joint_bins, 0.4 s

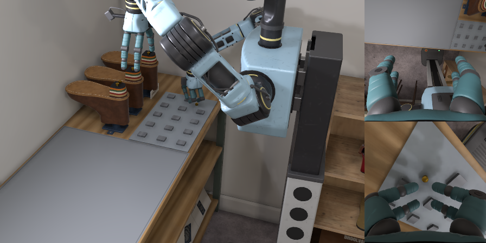R joints 34 82 -65 101 -104 61 75, 377 -436 18, 1 0 -100, -58 81 0, 20, tips 19 -18 109, 19 18 109, -19 18 109, -19 -18 109. L joints 149 33 -116 94 -42 99 -37, 404 138 485, 0 0 -100, 0 -100 0, 112, tips 19 66 131, 19 -66 131, -19 -66 131, -19 66 131. Torso joints 714. Base. Camera -43 1357 1088, 21 -82 -54, -97 -26 2

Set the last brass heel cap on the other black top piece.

123 121 125 119 124 120 127 47 128 128 128 128 128 128 128 128 128 128 128 128 128 128 128 128 128 128 128 255 128 128 128 128 128 128 128 128 128 128 128 128 128 128 128 128
